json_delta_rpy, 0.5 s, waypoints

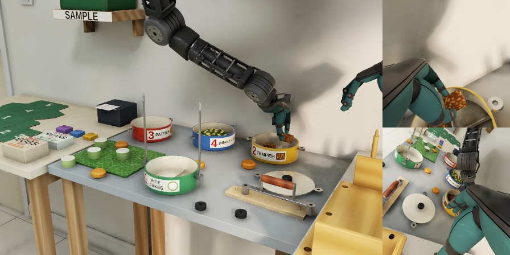R 299 -259 1001, 0 0 -100, 0 100 0, 96, tips 15 -12 123, 21 106 124, 4 106 125, -13 107 122. L 423 42 830, 13 -11 -99, -97 -21 -10, 12, tips 15 -29 124, 15 -67 125, 7 -44 69, -10 -40 61. Base. Camera -697 -626 1294, 68 66 -33, 70 -72 0

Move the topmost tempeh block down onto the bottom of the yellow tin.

{"right": {"position": {"x": 0.0, "y": -0.1, "z": 0.1}, "thumb": {"thumb_x": -0.1, "thumb_y": 0.0, "thumb_z": 0.0}}, "left": {"position": {"x": -0.7, "y": 0.3, "z": -39.1}, "rotation": {"roll": 0.0, "pitch": 0.0, "yaw": 0.5}, "grip": 0.00, "thumb": {"thumb_x": 0.7, "thumb_y": -6.2, "thumb_z": -1.4}, "index": {"index_x": 0.7, "index_y": 5.9, "index_z": -1.2}, "middle": {"middle_x": -0.1, "middle_y": 0.1, "middle_z": 0.5}, "ring": {"ring_x": 0.0, "ring_y": 0.0, "ring_z": 0.6}}, "base": {"forward": 0.1, "left": -0.1, "turn_left": 0.0}}
